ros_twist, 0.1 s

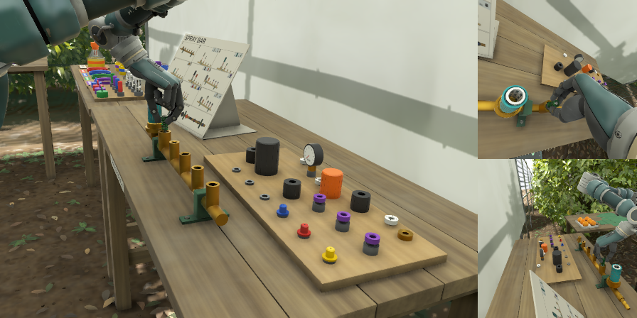R 422 89 118, 0 -1 -100, 87 -50 1, 10, tips 15 33 125, 24 57 125, 6 57 125, -10 42 59, -22 40 53. Base. Camera 94 -815 369, 48 81 -34, 87 -49 4

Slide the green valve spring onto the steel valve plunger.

twist: {linear: {x: -0.004, y: -0.002, z: -0.021}, angular: {x: 0.00, y: 0.00, z: 0.00}}
gripper: {position: 0.000}
thumb: {thumb_x: 0.000, thumb_y: 0.000, thumb_z: 0.000}
index: {index_x: 0.000, index_y: 0.000, index_z: 0.000}
middle: {middle_x: 0.000, middle_y: 0.000, middle_z: 0.000}
ring: {ring_x: 0.000, ring_y: 0.000, ring_z: 0.000}
little: {little_x: 0.000, little_y: 0.000, little_z: 0.000}
cmd_vel: {linear: {x: 0.000, y: 0.000}, angular: {z: 0.00}}
